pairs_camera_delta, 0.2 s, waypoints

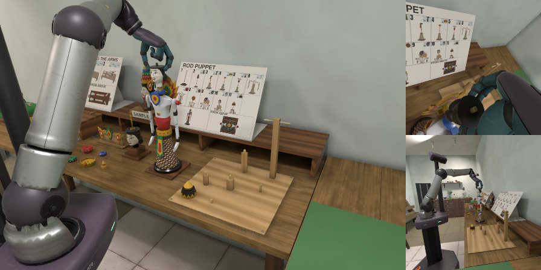R -160 -238 979, 3 89 46, 100 -6 6, 44, tips 15 17 124, 24 77 125, 6 76 125, -10 42 56, -22 42 51. Base. Camera 592, -4 -91 -42

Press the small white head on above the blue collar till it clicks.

position x=+1 y=+10 z=+5 grip=-15 thumb thumb_x=+2 thumb_y=+27 thumb_z=-7 index index_x=-2 index_y=-16 index_z=-3 middle middle_x=+0 middle_y=-14 middle_z=-4 ring ring_x=+0 ring_y=-1 ring_z=+1 little little_x=+0 little_y=+0 little_z=+0
